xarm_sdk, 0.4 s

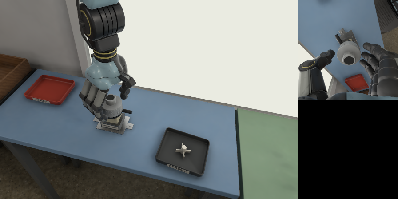R 515 -188 106, 0 0 -100, -63 77 0, 82, tips 0 -54 175, 30 51 178, 0 52 178, -30 51 178. Camera 39 -234 605, 69 -11 -72, -11 -99 5
arm.set_servo_cartesian([515.5, -188.1, 105.6, 180.0, 0.2, -140.6])
arm.set_gripper_position(458)
arm.move_thumb(0.0, -53.5, 175.4)
arm.move_index(30.3, 51.2, 177.8)
arm.move_middle(0.0, 51.8, 178.1)
arm.move_ring(-30.3, 50.9, 178.1)

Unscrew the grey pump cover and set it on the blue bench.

arm.set_servo_cartesian([513.9, -189.0, 106.0, 179.6, 0.3, -173.1])
arm.set_gripper_position(340)
arm.move_thumb(0.0, -41.3, 175.4)
arm.move_index(30.3, 38.8, 177.8)
arm.move_middle(0.0, 39.8, 178.1)
arm.move_ring(-30.3, 38.9, 178.1)
